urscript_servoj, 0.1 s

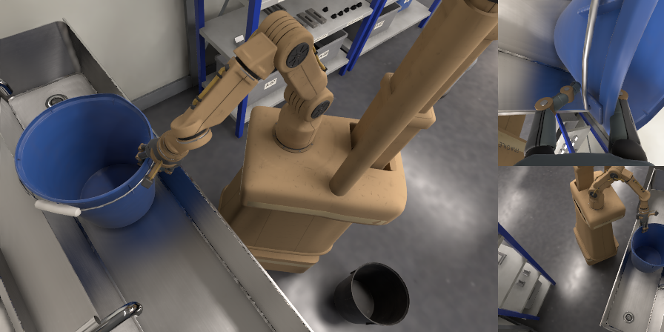R joints -41 25 106 -53 44 73, 399 173 892, 49 -12 -87, 84 -19 50, 5, tips 0 -7 121, 10 8 122, -10 16 122. Torso joints 370. Camera 200 517 1528, -4 -51 -86, -99 -10 10
servoj([-0.7114, 0.4327, 1.8538, -0.9206, 0.7668, 1.2704])
rq_move(244)
set_thumb([0.000, -0.007, 0.121])
set_index([0.010, 0.008, 0.122])
set_middle([-0.010, 0.016, 0.122])
set_torso([0.370])

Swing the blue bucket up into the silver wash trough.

servoj([-0.7122, 0.4318, 1.8460, -0.9168, 0.7759, 1.2596])
rq_move(255)
set_thumb([0.000, -0.008, 0.121])
set_index([0.010, 0.009, 0.122])
set_middle([-0.010, 0.017, 0.122])
